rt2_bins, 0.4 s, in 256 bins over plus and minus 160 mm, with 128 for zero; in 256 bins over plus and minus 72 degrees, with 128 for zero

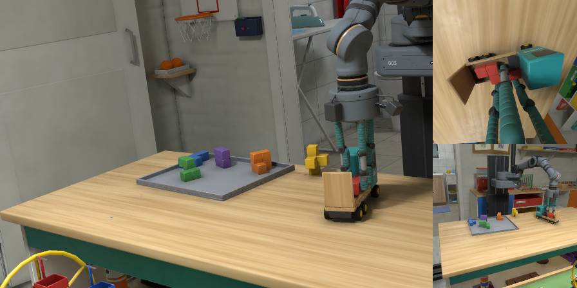R 666 164 63, 0 0 -100, -69 -72 0, 35. Base. Camera 1923 955 533, -70 -67 -23, -66 74 -12

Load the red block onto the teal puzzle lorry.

0 128 127 122 128 128 128 203 128 128 128
